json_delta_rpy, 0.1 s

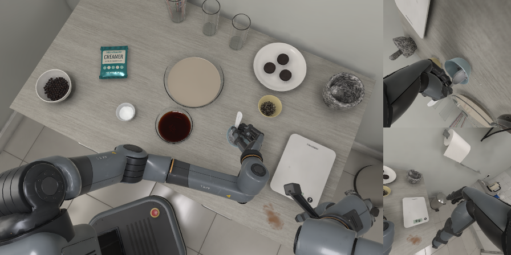R 618 3 406, 0 0 -100, 100 0 0, 96, tips 17 -13 122, 29 106 123, 6 107 125, -18 107 121. L 570 283 82, -26 89 -39, -88 -5 48, 0, tips 17 -40 123, 24 -56 124, 6 -53 122, -14 -43 57. Camera 364 108 1053, 6 23 -97, 95 -32 -1

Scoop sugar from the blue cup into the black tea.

{"left": {"position": {"x": 1.6, "y": 0.0, "z": 0.9}, "rotation": {"roll": -0.2, "pitch": 2.7, "yaw": 0.0}}}
